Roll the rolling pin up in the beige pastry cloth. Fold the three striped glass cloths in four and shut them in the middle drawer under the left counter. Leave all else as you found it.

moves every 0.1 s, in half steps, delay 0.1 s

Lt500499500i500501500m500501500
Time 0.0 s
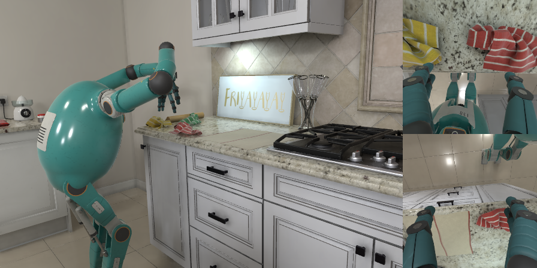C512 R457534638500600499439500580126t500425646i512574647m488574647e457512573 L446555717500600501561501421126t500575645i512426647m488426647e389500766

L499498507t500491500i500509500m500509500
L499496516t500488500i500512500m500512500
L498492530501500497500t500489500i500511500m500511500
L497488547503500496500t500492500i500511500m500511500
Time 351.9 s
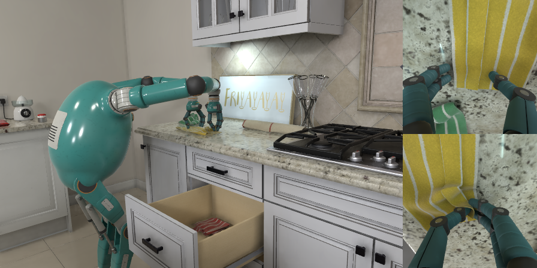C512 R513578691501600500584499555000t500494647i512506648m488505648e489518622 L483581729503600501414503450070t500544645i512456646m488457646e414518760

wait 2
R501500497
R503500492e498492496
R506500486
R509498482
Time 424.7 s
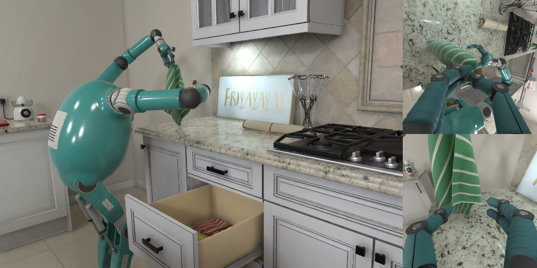C512 R478540725465524590593500536063t500459646i512539647m488540647e483530599 L454492752543581460547442433000t500500643i512497645m488493645e367485790

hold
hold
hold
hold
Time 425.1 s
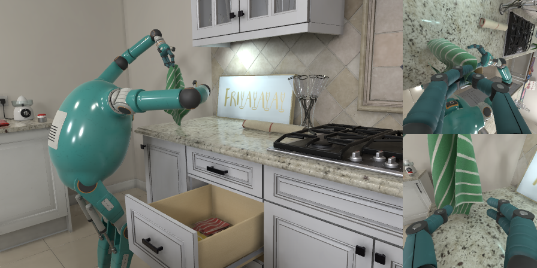C512 R478540725465524590593500536063t500459646i512539647m488540647e483530599 L454492752543581460547442433000t500500643i512497645m488493645e367485790

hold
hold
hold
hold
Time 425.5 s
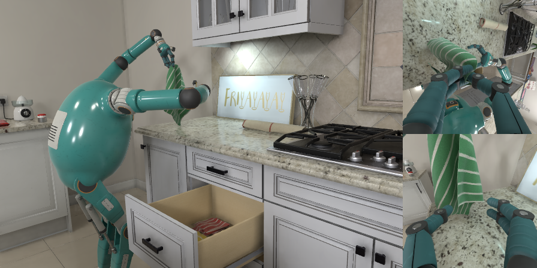C512 R478540725465524590593500536063t500459646i512539647m488540647e483530599 L454492752543581460547442433000t500500643i512497645m488493645e367485790

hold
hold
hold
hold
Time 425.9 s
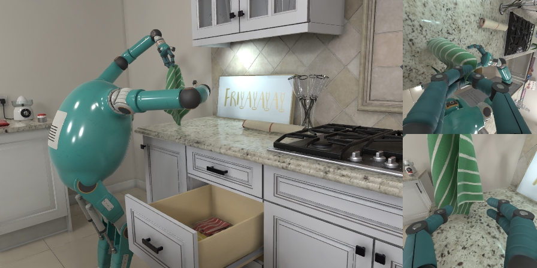C512 R478540725465524590593500536063t500459646i512539647m488540647e483530599 L454492752543581460547442433000t500500643i512497645m488493645e367485790

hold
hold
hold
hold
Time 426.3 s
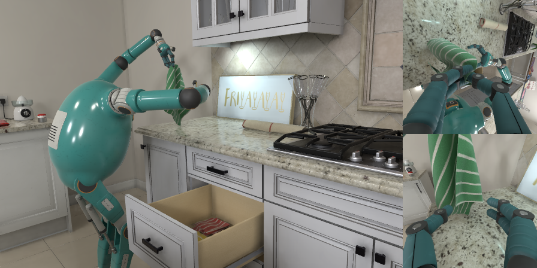C512 R478540725465524590593500536063t500459646i512539647m488540647e483530599 L454492752543581460547442433000t500500643i512497645m488493645e367485790

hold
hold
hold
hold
